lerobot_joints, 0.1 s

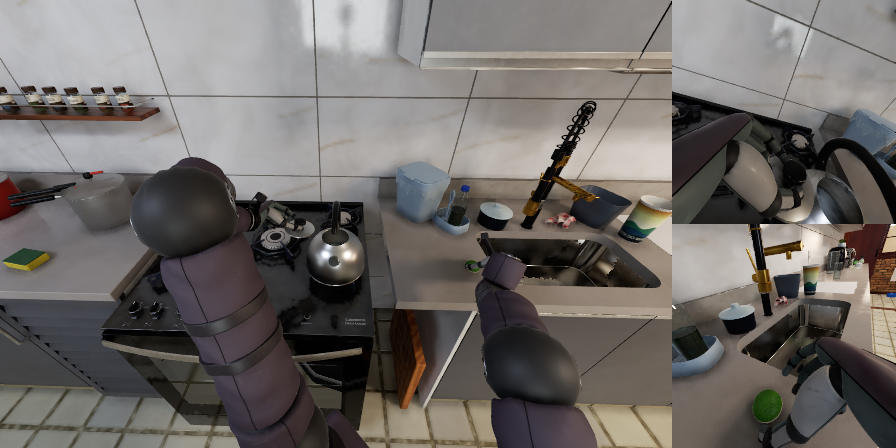R joints -49 75 -38 73 -59 4 142, 806 187 37, 33 55 -77, 86 -51 0, 49, tips 15 -3 140, 15 86 140, 7 35 79, -9 32 70, -22 32 63. L joints 106 -1 37 104 73 44 -41, 395 622 186, 71 -38 -59, -46 -89 0, 17, tips 16 -16 139, 15 -57 140, 7 -37 66, -9 -36 57, -23 -36 52. Torso joints 540. Camera 32 66 678, 55 58 -61, 73 -69 0
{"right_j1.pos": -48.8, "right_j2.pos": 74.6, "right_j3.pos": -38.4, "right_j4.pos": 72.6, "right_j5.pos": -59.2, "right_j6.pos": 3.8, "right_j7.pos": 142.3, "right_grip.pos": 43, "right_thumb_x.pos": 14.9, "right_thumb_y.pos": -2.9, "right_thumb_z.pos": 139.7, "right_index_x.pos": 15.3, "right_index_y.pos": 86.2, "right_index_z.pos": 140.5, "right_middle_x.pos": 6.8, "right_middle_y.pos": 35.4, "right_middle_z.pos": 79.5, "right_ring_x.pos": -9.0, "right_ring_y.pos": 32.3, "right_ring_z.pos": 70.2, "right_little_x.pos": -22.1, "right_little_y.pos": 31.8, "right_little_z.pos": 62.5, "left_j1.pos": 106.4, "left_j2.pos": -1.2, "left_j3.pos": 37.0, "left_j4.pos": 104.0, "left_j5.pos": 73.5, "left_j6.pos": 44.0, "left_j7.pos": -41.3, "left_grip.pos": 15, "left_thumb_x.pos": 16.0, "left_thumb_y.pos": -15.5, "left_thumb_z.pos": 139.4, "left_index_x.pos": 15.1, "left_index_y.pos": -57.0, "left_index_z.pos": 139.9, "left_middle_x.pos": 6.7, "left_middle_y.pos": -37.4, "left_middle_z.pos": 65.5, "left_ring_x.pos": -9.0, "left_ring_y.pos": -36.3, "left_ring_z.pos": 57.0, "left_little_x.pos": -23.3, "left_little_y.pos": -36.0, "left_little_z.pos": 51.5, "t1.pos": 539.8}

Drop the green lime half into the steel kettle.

{"right_j1.pos": -46.0, "right_j2.pos": 78.1, "right_j3.pos": -35.6, "right_j4.pos": 67.1, "right_j5.pos": -61.2, "right_j6.pos": 6.2, "right_j7.pos": 143.6, "right_grip.pos": 43, "right_thumb_x.pos": 15.0, "right_thumb_y.pos": -2.8, "right_thumb_z.pos": 139.7, "right_index_x.pos": 15.4, "right_index_y.pos": 86.5, "right_index_z.pos": 140.6, "right_middle_x.pos": 6.8, "right_middle_y.pos": 35.5, "right_middle_z.pos": 79.5, "right_ring_x.pos": -8.9, "right_ring_y.pos": 32.3, "right_ring_z.pos": 70.3, "right_little_x.pos": -22.1, "right_little_y.pos": 31.8, "right_little_z.pos": 62.6, "left_j1.pos": 106.4, "left_j2.pos": -1.3, "left_j3.pos": 37.0, "left_j4.pos": 104.0, "left_j5.pos": 73.5, "left_j6.pos": 44.1, "left_j7.pos": -41.3, "left_grip.pos": 1, "left_thumb_x.pos": 17.0, "left_thumb_y.pos": -25.6, "left_thumb_z.pos": 137.7, "left_index_x.pos": 16.3, "left_index_y.pos": -48.0, "left_index_z.pos": 136.5, "left_middle_x.pos": 6.7, "left_middle_y.pos": -37.4, "left_middle_z.pos": 65.4, "left_ring_x.pos": -9.0, "left_ring_y.pos": -35.9, "left_ring_z.pos": 57.3, "left_little_x.pos": -23.3, "left_little_y.pos": -36.1, "left_little_z.pos": 51.5, "t1.pos": 539.9}
